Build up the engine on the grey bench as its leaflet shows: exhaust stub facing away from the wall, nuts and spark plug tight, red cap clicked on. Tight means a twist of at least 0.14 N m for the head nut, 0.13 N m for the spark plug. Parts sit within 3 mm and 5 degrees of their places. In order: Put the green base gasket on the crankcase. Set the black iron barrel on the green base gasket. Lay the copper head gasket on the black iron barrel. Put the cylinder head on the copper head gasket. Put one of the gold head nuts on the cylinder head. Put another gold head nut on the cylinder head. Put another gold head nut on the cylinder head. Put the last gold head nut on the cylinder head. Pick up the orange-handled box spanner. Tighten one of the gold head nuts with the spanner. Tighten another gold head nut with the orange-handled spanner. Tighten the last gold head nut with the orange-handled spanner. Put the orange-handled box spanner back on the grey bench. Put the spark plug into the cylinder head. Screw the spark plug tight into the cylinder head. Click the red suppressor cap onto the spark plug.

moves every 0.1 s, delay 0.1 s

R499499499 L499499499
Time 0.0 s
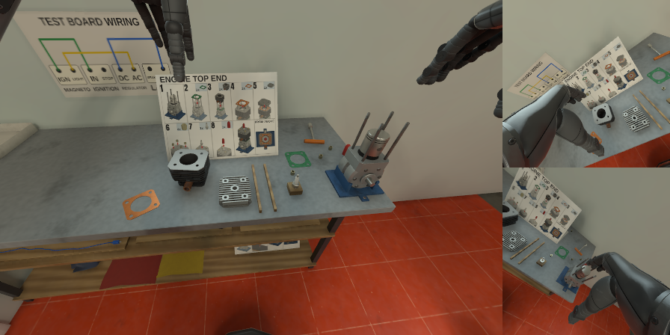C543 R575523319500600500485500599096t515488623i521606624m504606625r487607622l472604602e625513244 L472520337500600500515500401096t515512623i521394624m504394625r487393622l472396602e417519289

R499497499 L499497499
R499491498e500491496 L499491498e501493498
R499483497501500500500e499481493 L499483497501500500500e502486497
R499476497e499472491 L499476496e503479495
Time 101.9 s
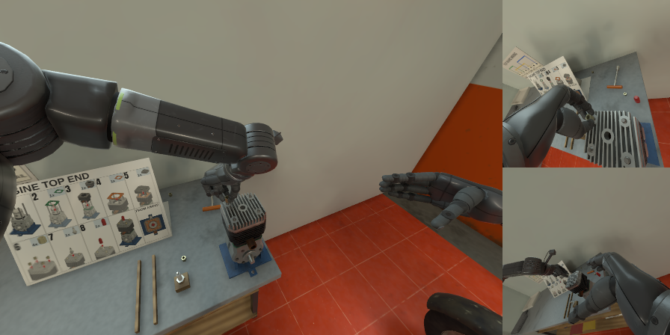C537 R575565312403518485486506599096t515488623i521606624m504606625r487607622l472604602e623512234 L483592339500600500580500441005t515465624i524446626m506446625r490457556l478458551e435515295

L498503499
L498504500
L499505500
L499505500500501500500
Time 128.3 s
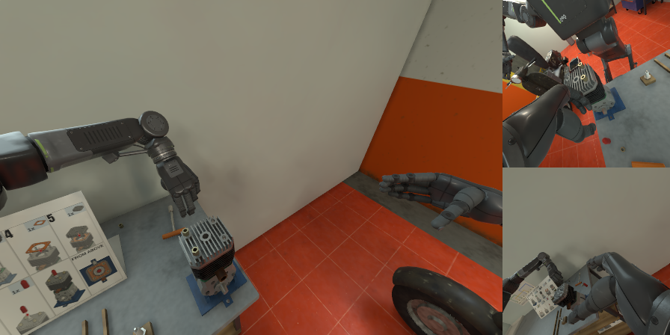C537 R575566312403518485486506599096t515488623i521606624m504606625r487607622l472604602e623512234 L451601337500600499426501567026t515474624i524433626m506432626r490460566l479461559e399540292

L494525509501465500500
L494525509501465500500
L494527509501465500500
L495527510501465499500
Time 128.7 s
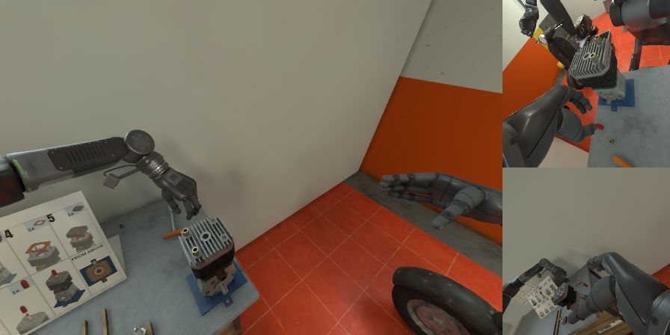C537 R575566312403518485486506599096t515488623i521606624m504606625r487607622l472604602e623512234 L449612342500600499402500519026t515474624i524433626m506432626r490460566l479461559e389545285

L494530510501466499500
L494532511500465500500
L493536511500465500500
L493539512501465500500
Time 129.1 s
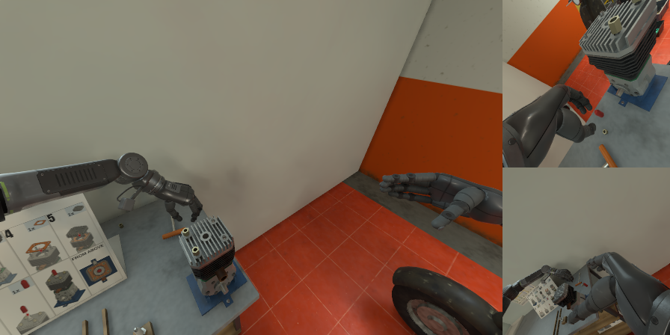C537 R575566312403518485486506599096t515488623i521606624m504606625r487607622l472604602e623512234 L448623346500600500402500479026t515474624i524433626m506432626r490460566l479461559e386548282

L493540512501469500500
L495535511501475500500e507505507
L496523506501486500500
L498509502
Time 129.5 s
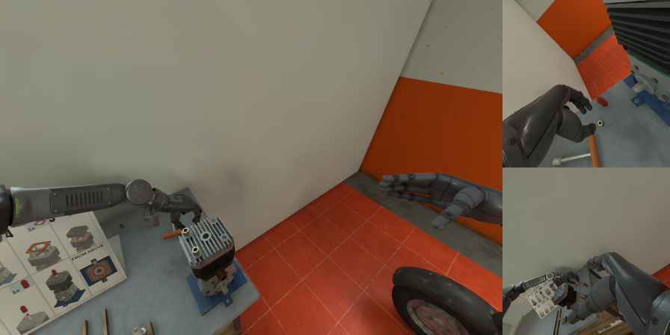C537 R575565312403518486486506599096t515488623i521606624m504606625r487607622l472604602e623512234 L445638351500600500420500441026t515474624i524433626m506432626r490460566l479461559e387550284

hold
L499499500
hold
L499505500
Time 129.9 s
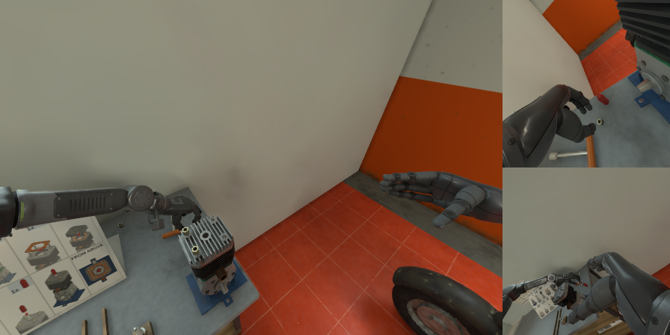C537 R575565312403518485486506599096t515488623i521606624m504606625r487607622l472604602e623512234 L445639351500600500422501437026t515474624i524433626m506432626r490460566l479461559e387550284

L499514500499501501500
L499523500
L500527500
L500526500
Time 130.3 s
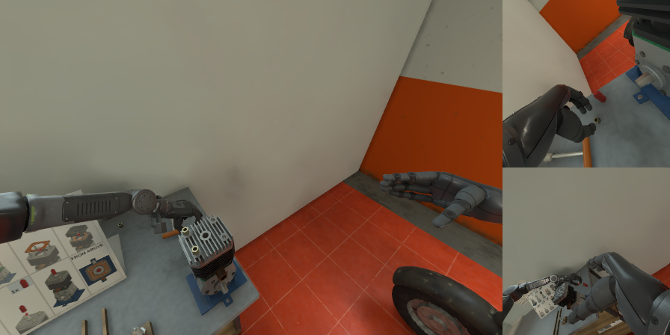C537 R575565312403518485486506599096t515488623i521606624m504606625r487607622l472604602e623512233 L445646351499600499422499438026t515474624i524433626m506432626r490460566l479461559e388553285

L499522499
L498514499
L499507499
L499501500
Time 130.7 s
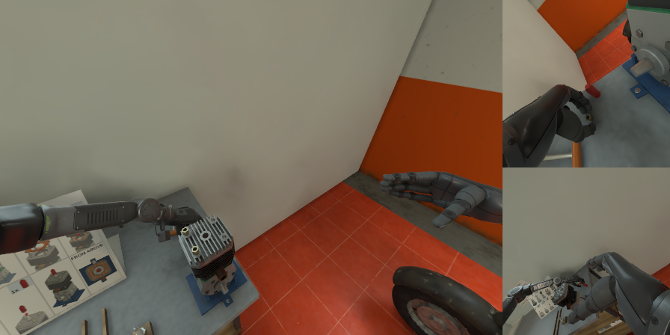C537 R575565312403518485486506599096t515488623i521606624m504606625r487607622l472604602e623512233 L445653351499600499422499438026t515474624i524433626m506432626r490460566l479461559e390560286

hold
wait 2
Lt500496500i500504500m500504500
Lt500494500i500506500m500506500
Lt500494500i500506500m500506500
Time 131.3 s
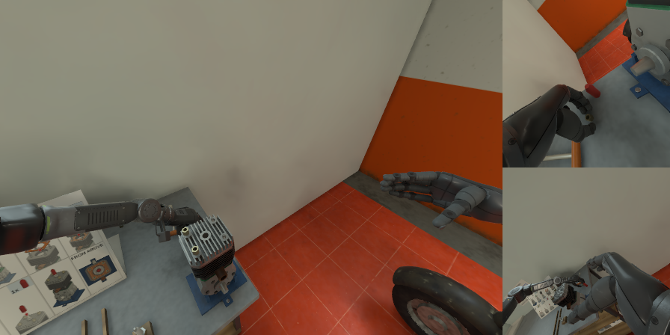C537 R575565312403518485486506599096t515488623i521606624m504606625r487607622l472604602e623512233 L445654351499600500422499438022t515472625i524435626m506434626r490460566l479461559e390561286

Lt500495500i500506500m500506500
Lt500495500i500506500m500506500
Lt500495500i500506500m500506500
Lt500497500i499507500m500507499
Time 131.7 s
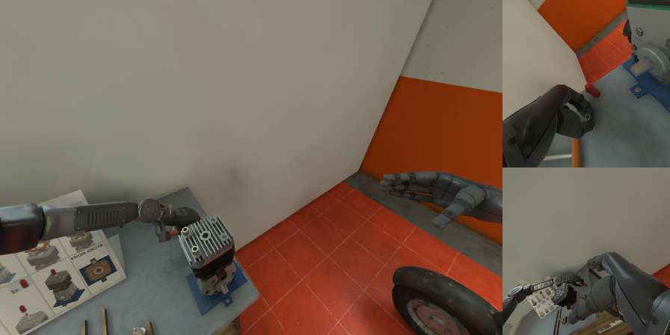C537 R575565312403518485486506599096t515488623i521606624m504606625r487607622l472604602e623512233 L445654351499600500422499438009t515466625i524442626m506442626r490460566l479461559e390561286

Lt500496499i499503499m500503499
Lt501491497i499504498m499504497r500500498l500500499
Lt501485494i499504497m499505496r500500497l501500497
Lt501485495i499505498
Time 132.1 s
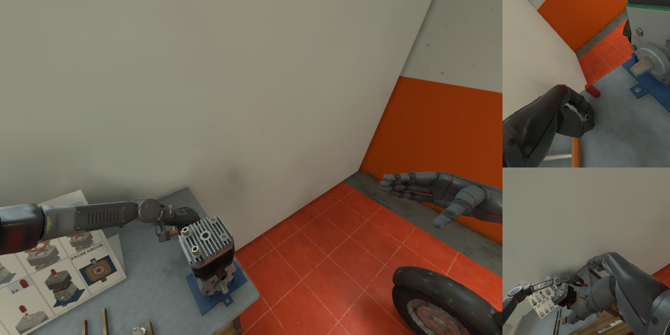C537 R575565312403518485486506599096t515488623i521606624m504606625r487607622l472604602e623512233 L445654351499600500422499438006t515465624i524444626m506443626r490460564l479461558e390561286

L499495500i498507498m500507497r500500497l501499497
L499491499m500508497r500500497l501499497
L499486500t500490497i498508497m500508497e500488501
L499484499500501500500r500500497l500500498
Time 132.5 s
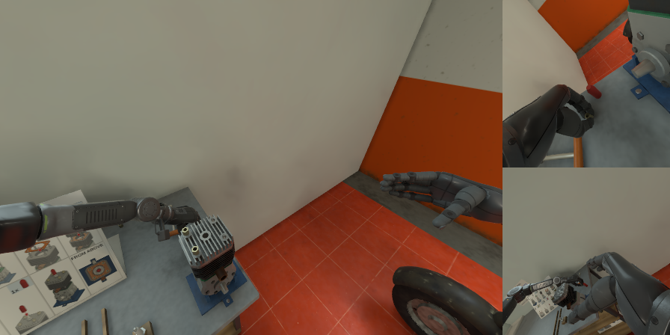C537 R575565312403518485486506599096t515488623i521606624m504606625r487607622l472604602e623512233 L445652351499600500422499438004t516462624i524444626m506444626r490460561l479460555e389560286

L500480500
L500480499t500488496r500499497l500500498
L500485500
L499493500
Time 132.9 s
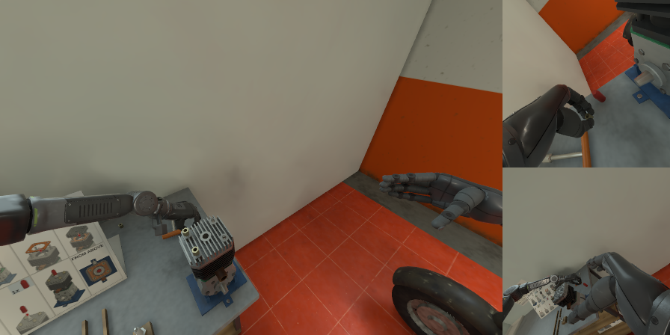C537 R575566312403518485486506599096t515488623i521606624m504606625r487607622l472604602e623512234 L445645351499600500421499438004t515463624i524445625m506444625r490460558l479460553e388555285

Lm500506497r500499499l500499499
hold
hold
L492486497500498500500r499499499l500499499
L485472494500496500500e486483486
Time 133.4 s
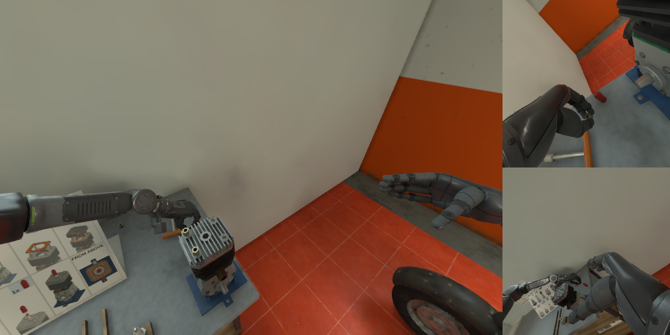C537 R575566312403518485486506599096t515488623i521606624m504606625r487607622l472604602e623512234 L445644351499600499421499438004t515463624i524445625m506444626r490459557l478459551e388553284

L478457492501493500500e477478475
L476451489500491500500e476478471
L476447488500489500500e477476468
L478445487500487500500e478479466
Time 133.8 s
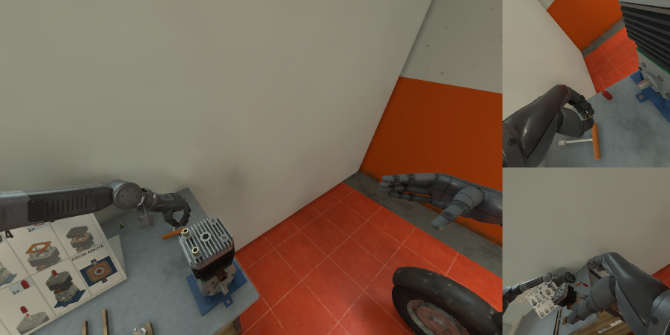C537 R575566312403518485486506599096t515488623i521606624m504606625r487607622l472604602e623512234 L438631349499600500427499432004t515463624i524445625m506444625r490458556l478458551e381547277

L481445484500484500500e480481465
L484446482499481500500
L491446478499476500500e487481468
L499448475499472500500e491482473
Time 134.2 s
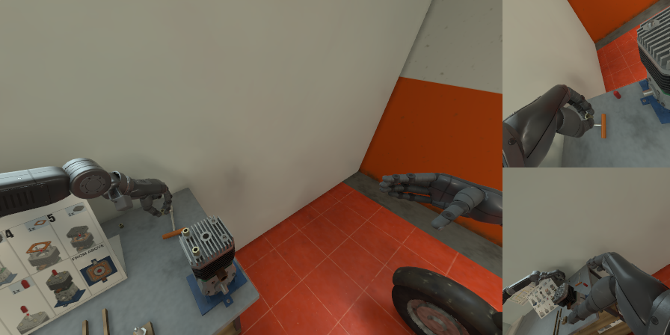C537 R575566312403518485486506599096t515488623i521606624m504606625r487607622l472604602e623512234 L430607342499600500445500416004t515463624i524445625m506444625r490458556l478458551e372536260

L512454474500468500500e499480485
L523464475500467500500e509474500
L536475476500466500500e521469518
L545483479499466500500e533465534
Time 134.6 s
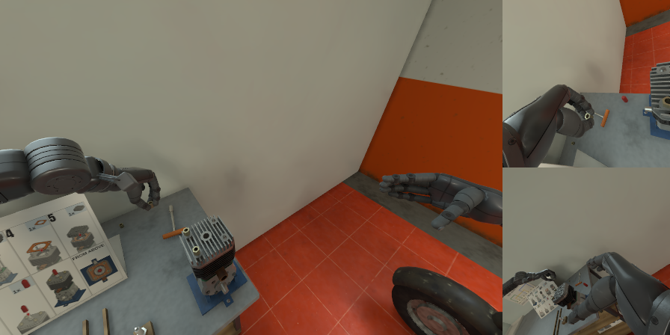C537 R575566312403518485486506599096t515488623i521606624m504606625r487607622l472604602e624512234 L434591333500600500479500402004t515463624i524445625m506444625r490458556l478458551e372530256

L553492483499469500500e547464547
L557498487499473501500e559467553
L559504491499477500500e568475553
L559506494500480500500e570482548
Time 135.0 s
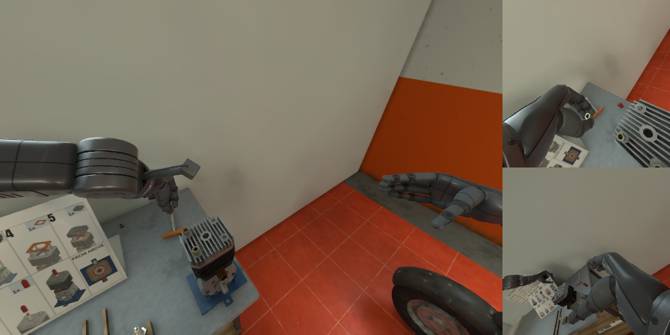C537 R575566312403518485486506599096t515488623i521606624m504606625r487607622l472604602e623512234 L453587326499600500521500402004t515463624i524445625m506444625r490458556l478458551e388517271

L550507497500485500500e562490537
L540506499500489500500
L523503500
L508501500
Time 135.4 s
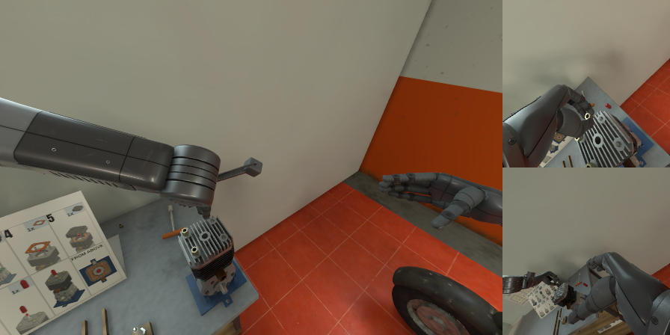C537 R575566312403518485486506599096t515488623i521606624m504606625r487607622l472604602e622512234 L473589324499600500542501409004t515463624i524445625m506444625r490458556l478458551e411512287

hold
hold
hold
hold
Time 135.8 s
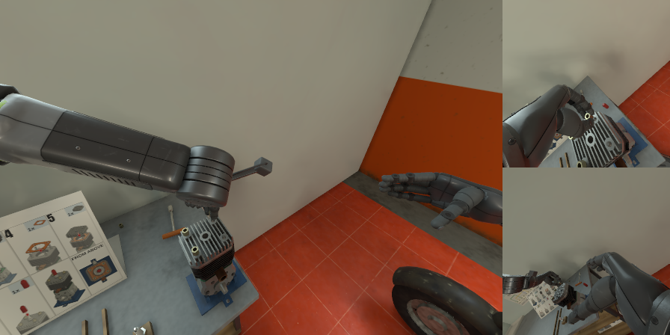C537 R575565312403518485486506599096t515488623i521606624m504606625r487607622l472604602e623512234 L475590325499600500544500410004t515463624i524445625m506444625r490458556l478458551e414512288

hold
L500499501
hold
hold
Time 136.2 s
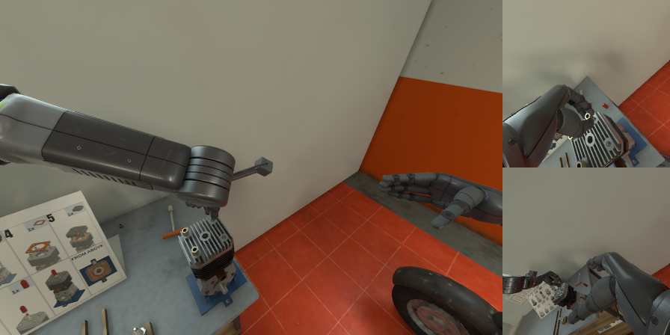C537 R575566312403518486486506599096t515488623i521606624m504606625r487607622l472604602e623512234 L476590325499600500544500410004t515463624i524445625m506444625r490458556l478458551e414512288

hold
hold
L498502500
L497505500500500499500
L496507500t499488496r500499500
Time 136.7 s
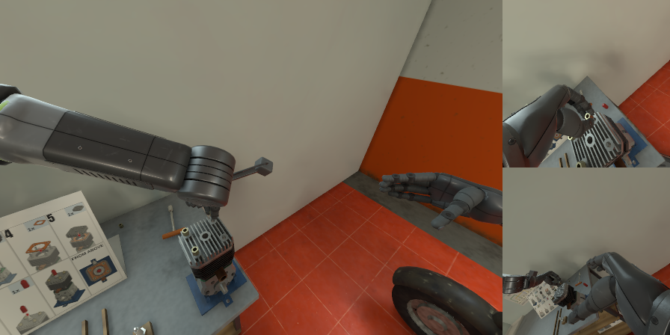C537 R575566312403518485486506599096t515488623i521606624m504606625r487607622l472604602e623512234 L476590325499600500544500410004t515463624i524445625m506444625r490458556l478458551e414512288

L496506500
L497504500
hold
hold
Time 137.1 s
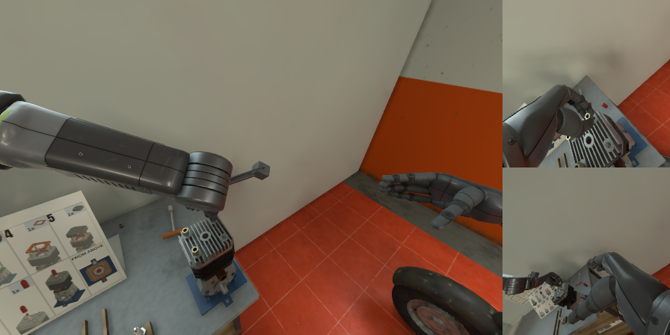C537 R575565312403518485486506599096t515488623i521606624m504606625r487607622l472604602e623512234 L475592325500600500544500410004t515463624i524445625m506444626r490457556l478458551e414514289

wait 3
L498499500
hold
L498499500
hold
hold
L499500500
L499501500
L499503499
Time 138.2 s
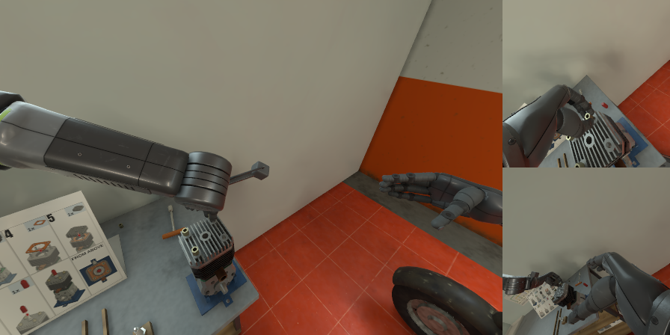C537 R575566312403518485486506599096t515488623i521606624m504606625r487607622l472604602e623512234 L475592325500600500544500410004t515463624i524445625m506444626r490457556l478458551e413514289

L499504499
L499505500500500499500
L499504501
L499503500500502500500
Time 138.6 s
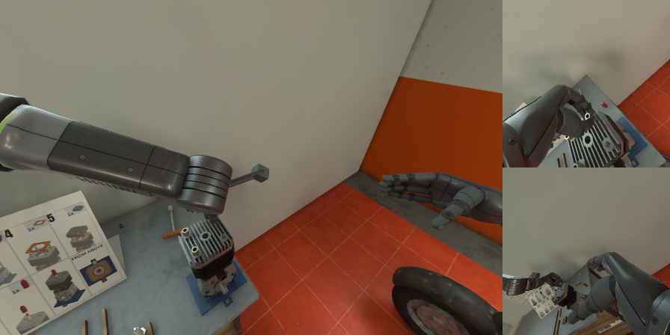C537 R575566312403518485486506599096t515488623i521606624m504606625r487607622l472604602e623512234 L475594325500600500544500410004t514463624i524445625m506444626r490457556l478458551e413515289

L499502500500506500500
L499502500500512500500
L499502500500519499500e484502493
L499502500500528500500
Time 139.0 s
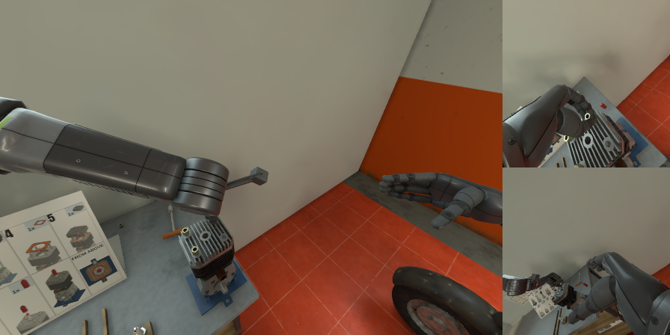C537 R575566312403518485486506599096t515488623i521606624m504606625r487607622l472604602e623512234 L475594325500600500537500407004t514463624i524446625m506444625r490457556l478458551e411515289

L499502500499537500500
L499502500499547500500e459514481
L499502500499554499500e458512476
L499502499500552499500e468508478
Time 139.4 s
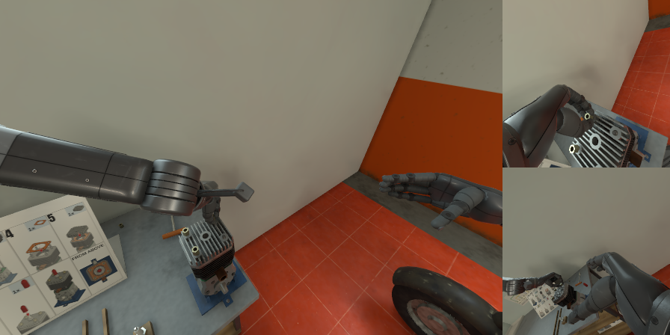C537 R575566312403518486486506599096t515488623i521606624m504606625r487607622l472604602e623512234 L475594325500600500492500400004t514463624i524446625m506444625r490457556l478458551e400518284

L499502499501544499500
L499502500501538499500t502488496m500506498
L499502500500537500500
L500502500500536500500e486534504
